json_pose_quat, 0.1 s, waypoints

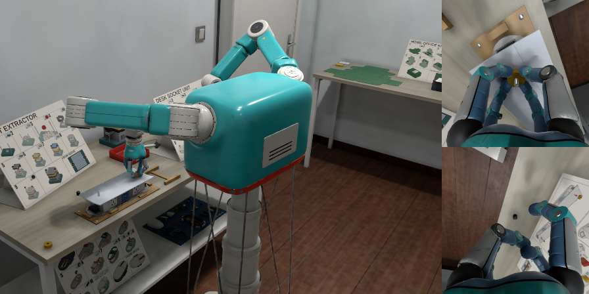R 377 -222 146, 0 0 -100, 94 -34 0, 0, tips 0 18 98, 33 0 123, 0 19 87, -33 0 123. L 395 172 79, -1 -2 -100, -94 -35 1, 18, tips 0 16 123, 14 0 122, 0 -16 122, -18 0 122. Base. Camera -849 1152 912, 59 -70 -41, -75 -66 4
{"right": {"position": [0.377, -0.222, 0.146], "rotation": [0.001, 0.818, 0.576, -0.001], "gripper": 0.000, "thumb": [0.000, 0.018, 0.098], "index": [0.033, 0.000, 0.123], "middle": [0.000, 0.019, 0.087], "ring": [-0.033, 0.000, 0.123]}, "left": {"position": [0.395, 0.172, 0.079], "rotation": [0.010, 0.822, -0.569, 0.002], "gripper": 0.018, "thumb": [0.000, 0.016, 0.123], "index": [0.014, 0.000, 0.122], "middle": [0.000, -0.016, 0.122], "ring": [-0.018, 0.000, 0.122]}, "base": [0.000, 0.000, 0.000]}

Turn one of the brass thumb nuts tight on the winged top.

{"right": {"position": [0.376, -0.222, 0.146], "rotation": [0.000, 0.821, 0.571, 0.001], "thumb": [0.000, 0.022, 0.090], "index": [0.034, 0.000, 0.123], "middle": [0.000, 0.020, 0.091], "ring": [-0.034, 0.000, 0.123]}, "left": {"position": [0.394, 0.174, 0.080], "rotation": [0.008, 0.492, -0.870, 0.002], "gripper": 0.003, "thumb": [0.000, -0.008, 0.107], "index": [-0.015, 0.002, 0.101], "middle": [0.000, 0.014, 0.101], "ring": [0.013, 0.002, 0.101]}}
